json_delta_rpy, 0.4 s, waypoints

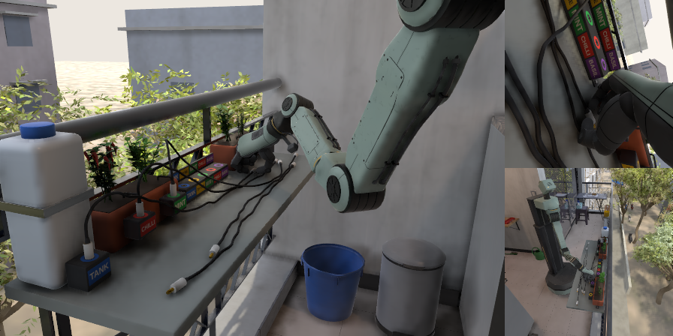R 693 -231 2, 32 -34 -88, 74 68 1, 9, tips 22 36 128, 24 76 130, 8 52 90, -13 48 80. Base. Camera -155 613 371, 68 -68 -28, -70 -71 0

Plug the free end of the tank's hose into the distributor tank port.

{"arm": {"position": {"x": 0.1, "y": -0.1, "z": -0.8}, "grip": 0.02, "thumb": {"thumb_x": 0.0, "thumb_y": 4.0, "thumb_z": 0.0}, "index": {"index_x": 0.1, "index_y": -6.5, "index_z": -0.1}, "middle": {"middle_x": 0.0, "middle_y": 0.4, "middle_z": -0.2}, "ring": {"ring_x": 0.0, "ring_y": 0.2, "ring_z": 0.4}}}
